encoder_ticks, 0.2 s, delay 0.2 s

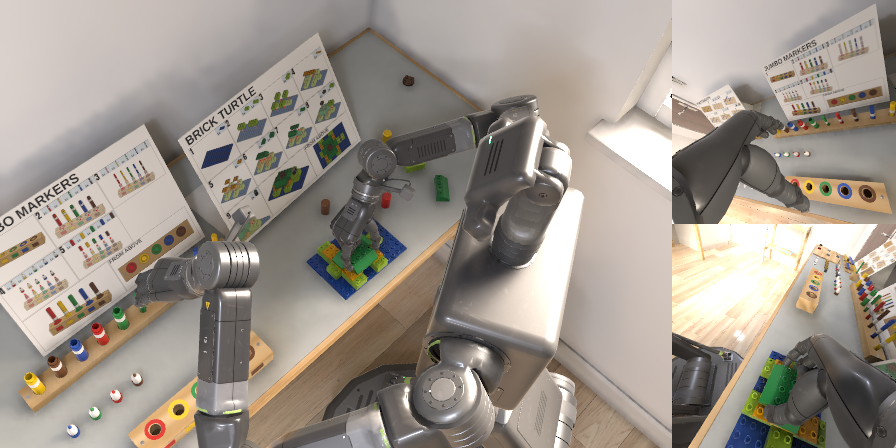R joints -5 55 -23 118 81 -61 -31, 244 -195 57, -29 15 -95, 47 88 0, 44, tips 15 5 124, 15 83 125, 6 45 62, -10 43 56, -22 42 51. L joints 66 33 -48 116 45 -107 57, 470 135 336, 0 0 -100, -100 0 0, 96, tips 15 12 123, 21 -106 124, 4 -106 125, -13 -107 122, -28 -104 102. Torso joints 371. Base. Camera 92 596 1455, 14 -51 -85, -95 -32 4
1991,2674,1786,3392,2965,1357,1699,44,15,5,124,15,83,125,6,45,62,-10,43,56,-22,42,51,2794,2423,1504,3373,2559,826,2695,96,15,12,123,21,-106,124,4,-106,125,-13,-107,122,-28,-104,102,371,0,0,2048

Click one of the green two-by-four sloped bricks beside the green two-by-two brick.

1997,2693,1800,3423,2977,1345,1728,50,15,2,124,15,91,125,6,44,71,-10,41,61,-22,40,56,2794,2423,1504,3373,2559,826,2695,96,15,12,123,21,-106,124,4,-106,125,-13,-107,122,-28,-104,102,371,0,0,2048
